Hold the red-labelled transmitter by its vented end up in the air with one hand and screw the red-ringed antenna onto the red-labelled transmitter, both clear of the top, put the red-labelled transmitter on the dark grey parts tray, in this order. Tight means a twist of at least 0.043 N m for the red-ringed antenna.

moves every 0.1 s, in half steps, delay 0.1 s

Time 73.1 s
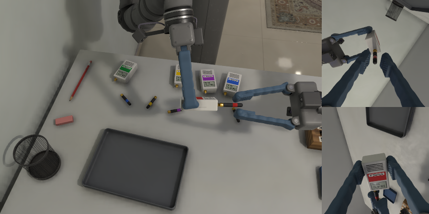C555 R511625339514570430502570571043e472638436 L535622337400501502498537407021e630579400

L500500500642500497500
L500498500642498497500
L500500500642498497500
L500500500642498497500
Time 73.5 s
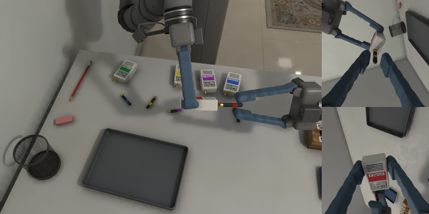C555 R511625339514570430502570571043e472638436 L535622337400501502500592461021e629576399

L500500500642500497500
L500500500642500499500e495498497
L500500500642500499500e496498499
L500502500642498497500e498500500
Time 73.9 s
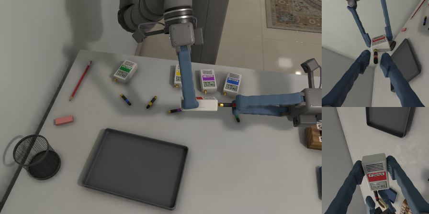C555 R511625339514570430502570571043e472638436 L535622337400501502502596529021e628574398

L500500500642500497500
L500500500642498497500e500498500
L500500500642498497500e502504501
L500500500642498497500e505504503
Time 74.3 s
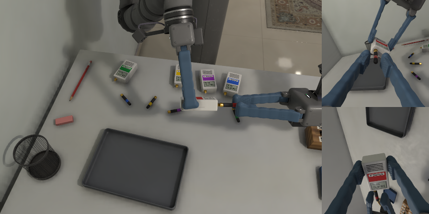C555 R511625339514570430502570571043e472638436 L535622337400501502502546589021e627574398

L500500500642498497500
L500500500642500497500
L500500500642500497500e498500500
L500498500642498499500
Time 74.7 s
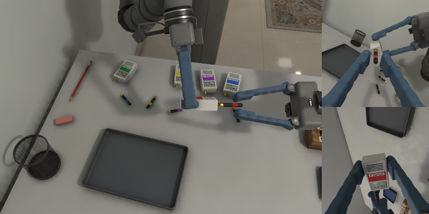C555 R511625339514570430502570571043e472638436 L535623337400501502502459591021e627574398

L500500500642498497500
L500500500642498497500
L500500500633500497500
L500500500597500498500
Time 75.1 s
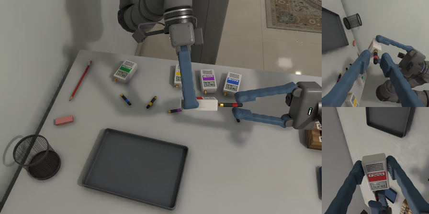C555 R511625339514570430502570571043e472638436 L535623337400501502500406535021e627573398

L500500500553500499500
hold
L500500500506500500479
hold
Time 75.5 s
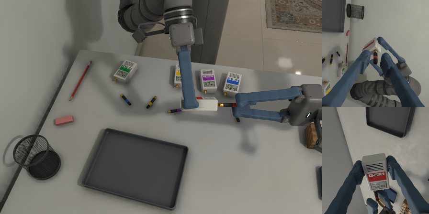C555 R511625339514570430502570571043e472638436 L535622337400501502499400503021e626572397

hold
hold
hold
hold
